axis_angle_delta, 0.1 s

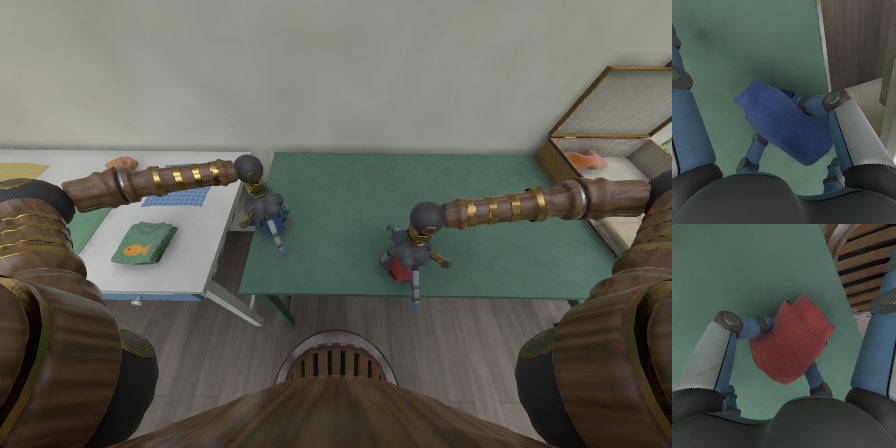R 426 -222 819, 0 0 -100, -17 99 0, 47, tips 0 -32 179, 146 0 158, 0 34 180, -146 0 157. L 598 255 819, 1 0 -100, -42 91 0, 40, tips 0 28 179, 146 0 157, 0 -31 179, -141 0 162. Base. Head 0 56. Camera 107 0 1551, 55 0 -83, 1 -100 0

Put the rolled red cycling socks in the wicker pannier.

right position: 0.0 0.0 -0.1; rotation: -1.00 -0.08 0.01 0.2; gripper: 4.1; thumb: 0.0 0.4 -0.2; index: -0.1 0.0 0.1; middle: 0.0 -0.4 -0.2; ring: 0.0 0.0 0.0
left position: 0.0 0.0 -0.1; gripper: 3.0; thumb: 0.0 -0.5 -0.2; index: -0.4 0.0 0.4; middle: 0.0 0.8 -0.3; ring: -0.3 0.0 -0.3
base: 0.0 0.0 0.0
